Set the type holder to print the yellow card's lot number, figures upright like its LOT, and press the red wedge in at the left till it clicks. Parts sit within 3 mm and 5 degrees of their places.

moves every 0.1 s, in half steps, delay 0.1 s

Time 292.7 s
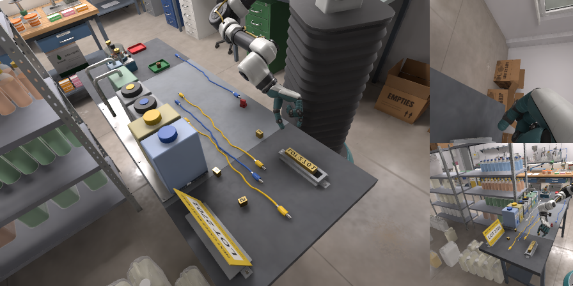C548 R536646403501577436600500501024t515520625i515574626m506543574r490541566l479539560e497597508

B473503421
B473503419
B474503421
B475503425
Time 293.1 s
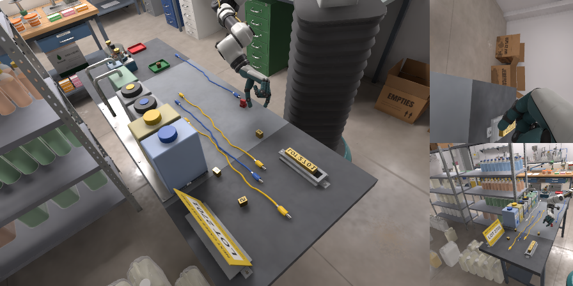C548 R515646434486577437598500479024t515520625i515574626m506543574r490541566l479539560e501597545

R503498497 B477502431
B480502441
B483501450
B486501460
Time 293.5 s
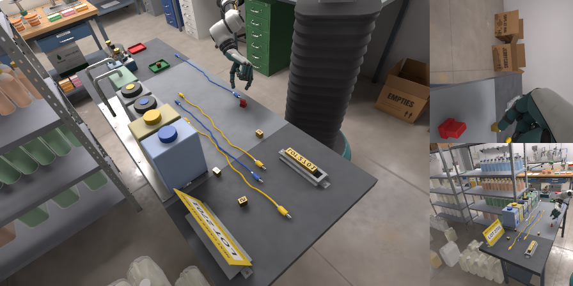C548 R503646462475577441592500461024t515520625i515574626m506543574r490541566l479539560e510597574

B491501472
B495501485
hold
hold
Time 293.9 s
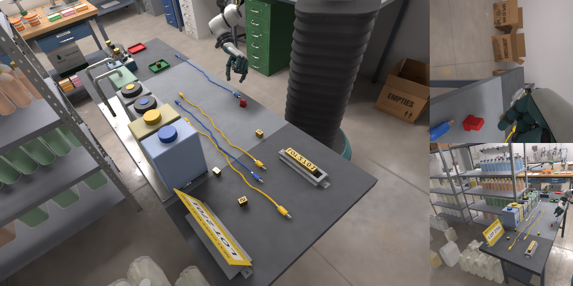C548 R501646470472577442590500456024t515520625i515574626m506543574r490541566l479539560e513597581

hold
hold
hold
hold
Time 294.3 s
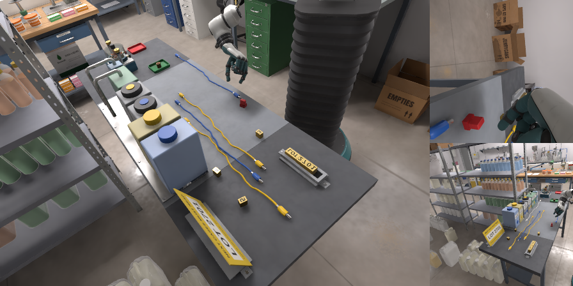C548 R501646469472577442590500456024t515520625i515574626m506543574r490541566l479539560e513597581

R512498490500506500500
R521502480500514500500
R533508464502524499500
R542514455502532499500
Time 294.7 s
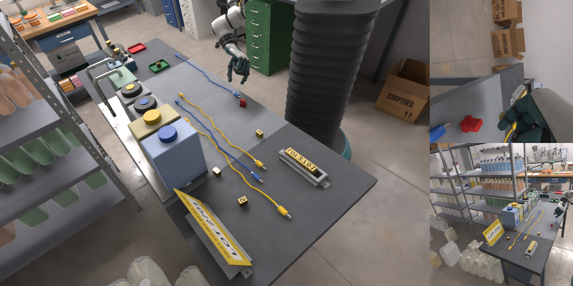C548 R504647466468577445586500449024t515520625i515574626m506543574r490541566l479539560e520606579

R542520457502532499500
R533526468502524499500
R518522483502514499500
R506516492500506500500
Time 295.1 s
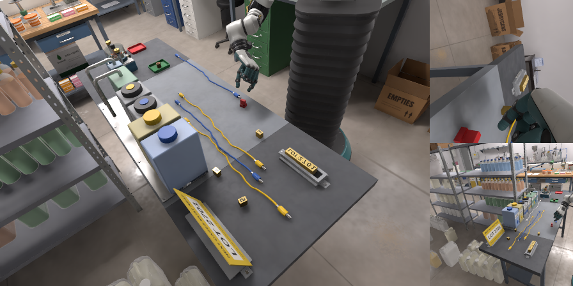C548 R510651460460578452576500435024t515520625i515574626m506543574r490541566l479539560e539623569

R499508498
hold
hold
hold
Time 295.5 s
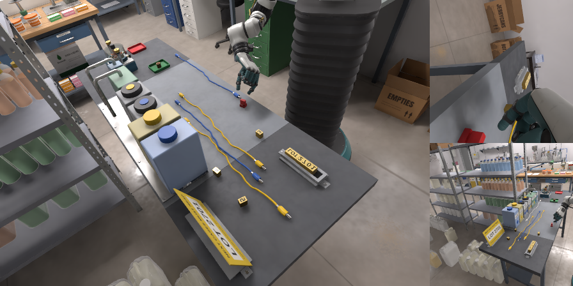C548 R509653460459578452576500435024t515520625i515574626m506543574r490541566l479539560e541623569

R503498495
R499502490500498500500
R495514481500496500500
R492524473501496502500
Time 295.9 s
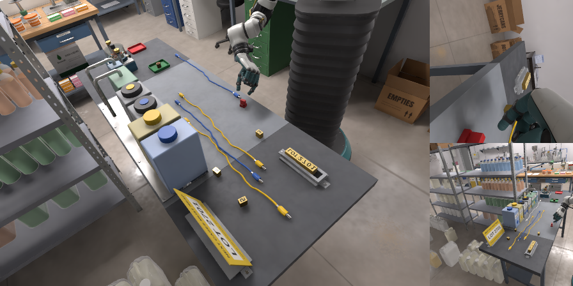C548 R509654458460578452577500436024t515520625i515574626m506543574r490541566l479539560e541624566

R493536475
R495538483500498500500t500506500i500494500
R498532492
R501520498t500505500i500494500
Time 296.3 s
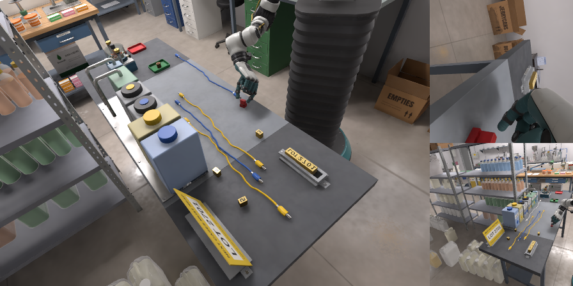C548 R508661455460578451578500437018t515524625i515570626m506543574r490541566l479539560e543626561

R502510501t500505500i500494500
Rt500505500i500494500
R502498499t500505500i500494500
Rt500501499i500497499
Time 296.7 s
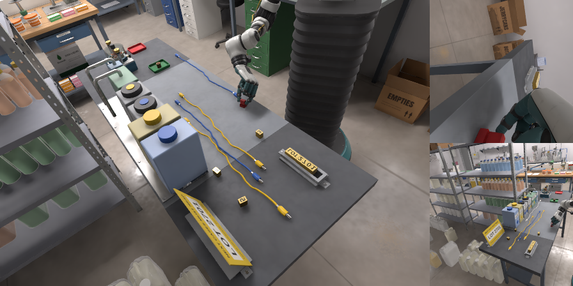C548 R508663455460578451578500437011t515529625i515565626m506543574r490541566l479539560e544626561

Rt501505498i501494498m500500499r500500499l500501499
Rt501510497i501490497m500500497r500500497l501500497
Rt501513497i501489497l501500497
Rt501512497m500500497r500500497l501500497
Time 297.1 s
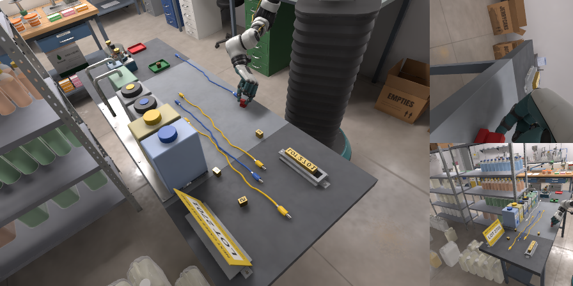C548 R508663455460578451578500437010t515529624i515563625m506544572r491541563l479539557e544626561

Ri502489497m500500497r500500497l501500497
R502490499m500500497
R499478498m500500497r499500497l500500498
R492458502501494502500
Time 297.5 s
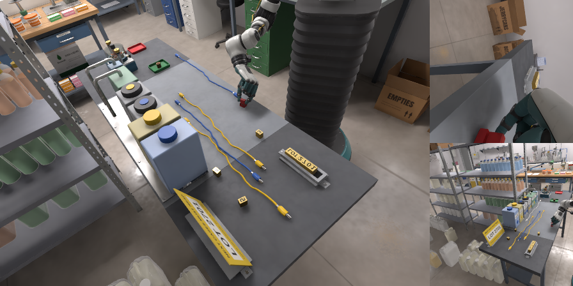C548 R508661455460578451578500437009t515529624i516563625m506544568r490540560l479539554e543626561

R480434510501486502500m500500497r500501497l500501498
R461426523499476502500
R441436535498464501500m500500497r500501498l500501498
R429454543498456501500
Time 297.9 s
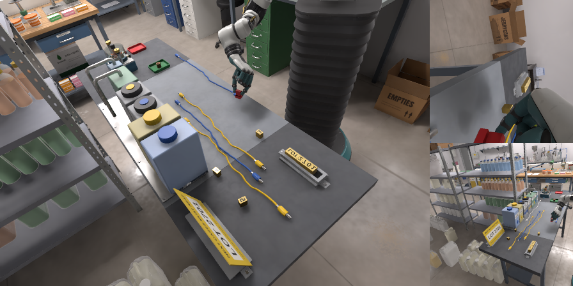C548 R501649459467577445586501449009t515529624i516563626m506544565r490541558l479540552e525615568

R435468537498460501500
R453482526498470501500m500501498r500501499l500501499
R478492512
R493496504500494500500
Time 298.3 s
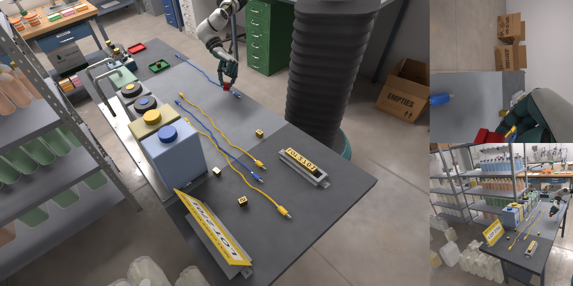C548 R491645464479576438595501469010t515529624i516563625m506545563r490542556l478541551e512602570

hold
hold
hold
hold
hold
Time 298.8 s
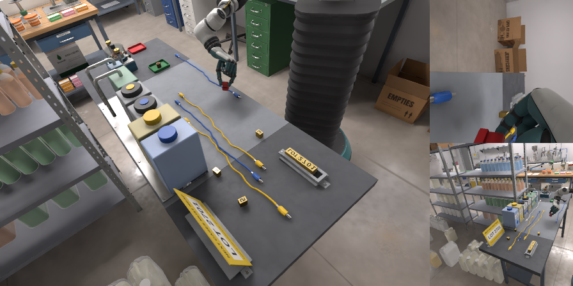C548 R491645464480576438595501469010t515529624i516563625m506545562r490542556l478541551e512601570

B502500506
B506500517
B511500531
B515500543
B519500554
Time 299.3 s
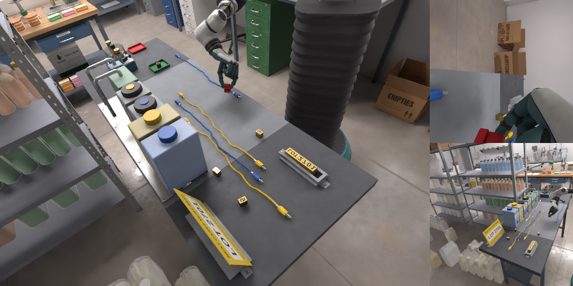C548 R494645455483576437597501475010t515529624i516563625m506545562r490542556l478541551e508602557

B522500563
B524500570
B526500576
B527501579
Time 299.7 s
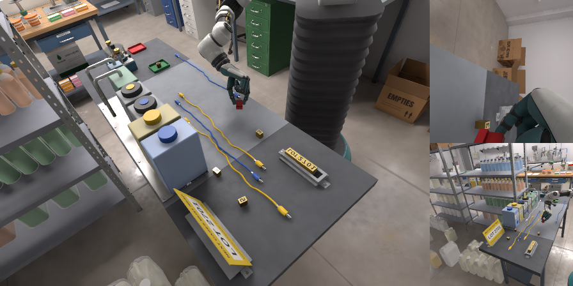C548 R507645424495576435600501494010t515529624i516563625m506545562r490542556l478541551e501601527

B528501581
B527501580
B526500575
B524500570
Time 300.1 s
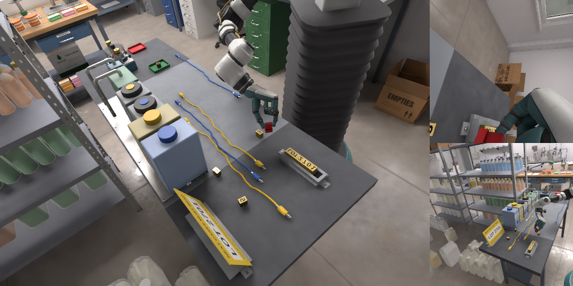C548 R532645391510576436599501517010t515529624i516563625m506545562r490542556l478541551e502602490

B522500563
B519500554
B515500542
B510500530
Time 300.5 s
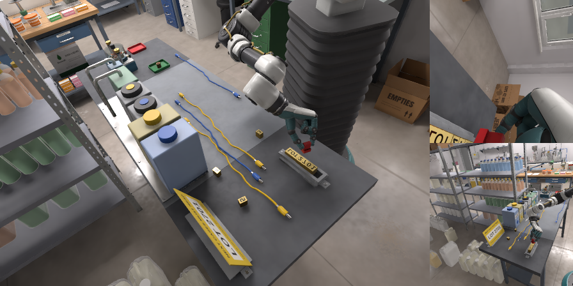C548 R554646370521576439594501534010t515529624i516563625m506545562r490542556l478541551e507601465

B506500518
hold
hold
hold
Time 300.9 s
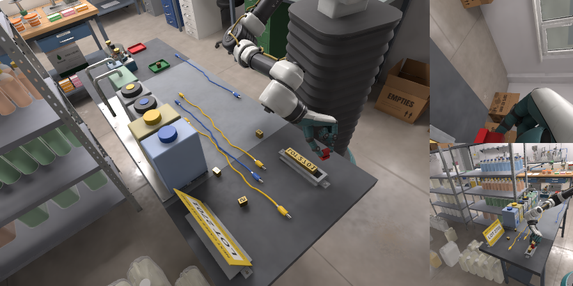C548 R561645366524576440592501538010t515529624i516563625m506545562r490542556l478541551e508601460

hold
hold
R498500492500494500500
R493502483502486499500
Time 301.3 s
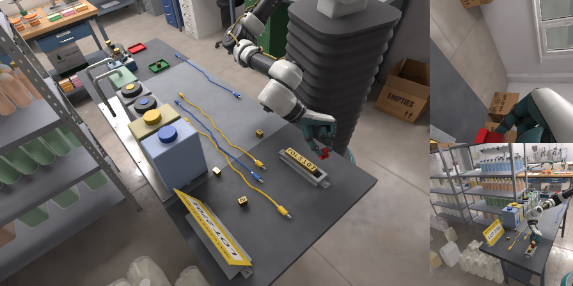C548 R561645366524576440592501538010t515529624i516563625m506545562r490542556l478541551e509602459

R486508471504474501500
R483516461504466501500
R486524464504468499500
R491526475504476499500
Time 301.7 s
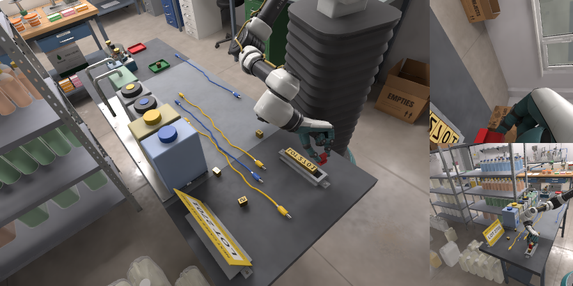C548 R558648360535577447584500554010t515529624i516563625m506545562r490542556l478541551e520605447

R497522490502488501500
R500512500
R501504504
hold
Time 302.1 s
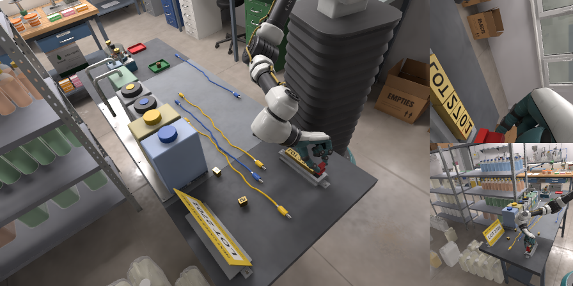C548 R557653358539578451580499561010t515529624i516563625m506545562r490542556l478541551e524606443

hold
hold
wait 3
R501496504
hold
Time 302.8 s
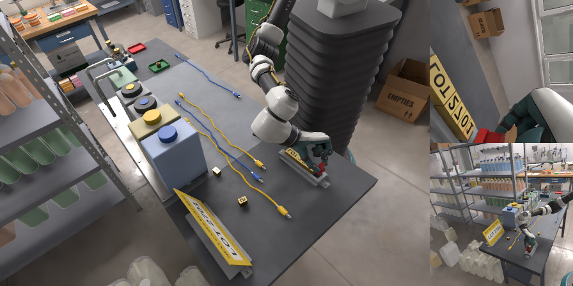C548 R557653358539578451580499560010t515529624i516563625m506545562r490542556l478541551e524606443

hold
hold
R502498501
R503502503498502501500
R505506505496504501500
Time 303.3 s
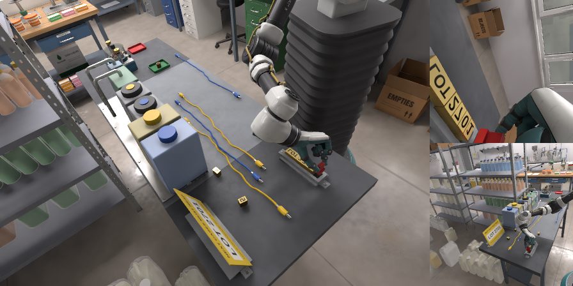C548 R557653358538578451580499560010t515529624i516563625m506545562r490542556l478541551e524607444

R504508505
R502510506
R500508506
R498508507
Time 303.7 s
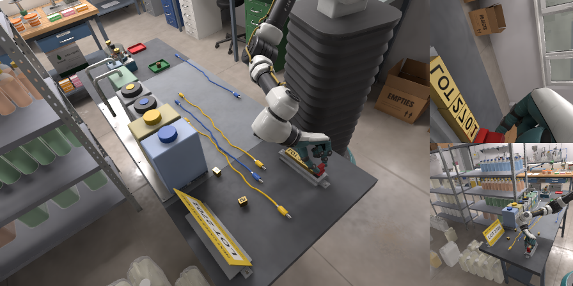C548 R557655359537577449581500559010t515529624i516563625m506545562r490542556l478541551e524607445

R497506505
R499504504
R501504504
R503506503
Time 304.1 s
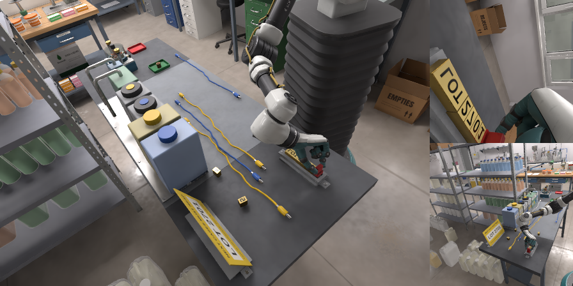C548 R557657359537577449581500559010t515529624i516563625m506545562r490542556l478541551e524608446

R502508501
R502508501
R502508501
R502506501
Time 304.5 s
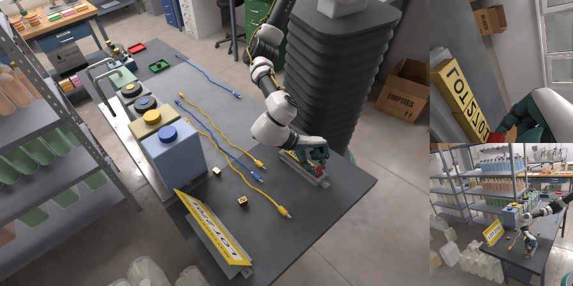C548 R557659359537577449581500559010t515529624i516563625m506545562r490542556l478541551e525608445

R502504501
R502502501
R501502502
hold
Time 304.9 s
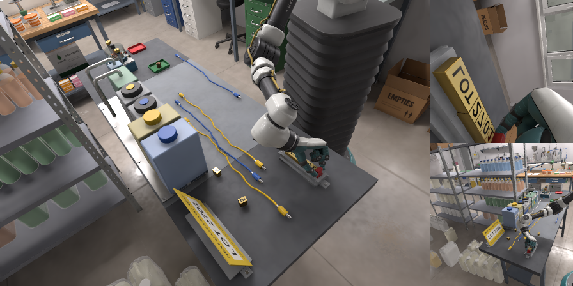C548 R557660359537577449581500559010t514529624i516563625m506545562r490542556l478541551e526609445

hold
R501496502t502509498r499501499
R501492502t501504499i501495499
R501488502t500499500i500501500r500499500
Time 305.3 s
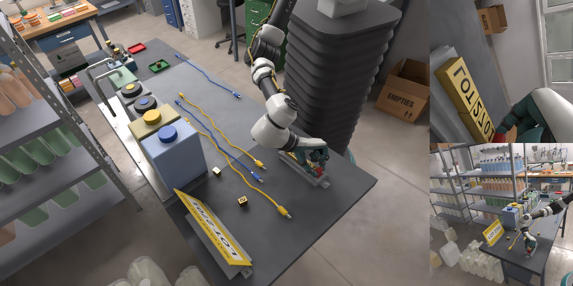C548 R557660359537577449581500559010t515529624i515563625m506545562r490543556l478541551e526609445

R501482502t500498500i500503500r501499501
R501474504t500496500i500504500
R501472504t501502500i500497499m500499512r500498510l501498509
R501478502t501508499i501491498m500499511r499499508l501498508
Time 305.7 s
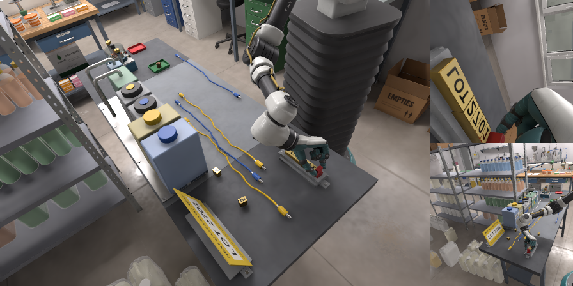C548 R557657359537577449581500559015t515526624i516567626m506545563r491542557l478541551e524608446

R501486502t501512497i501487497m500500505r499500503l500499503
R501492502t500504500i500498500m500500503r500500503l500500502
Rt500499501m500500502r500500502
Rt500502500i500499500m500500501r500500501l500500501
